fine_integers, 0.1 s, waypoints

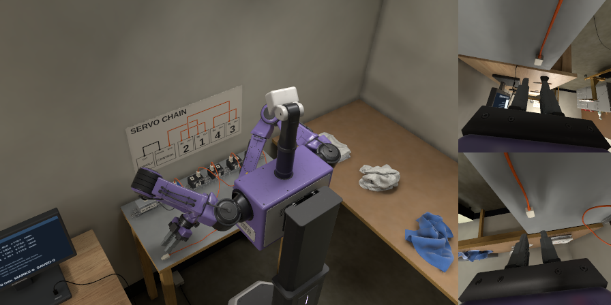R 277 -156 74, -2 -75 -67, 100 -3 0, 26. L 297 387 73, 3 74 -67, -100 4 0, 26. Base. Camera -698 775 1550, 60 -43 -67, -58 -81 0
27651,-15631,7352,17511,17002,-7856,2579,29695,38705,7332,-16877,17547,7529,2580,0,0,0

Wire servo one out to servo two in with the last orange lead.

27490,-15643,7166,17571,16997,-7773,2579,29509,38690,7046,-16902,17552,7517,2580,42,-1,-6
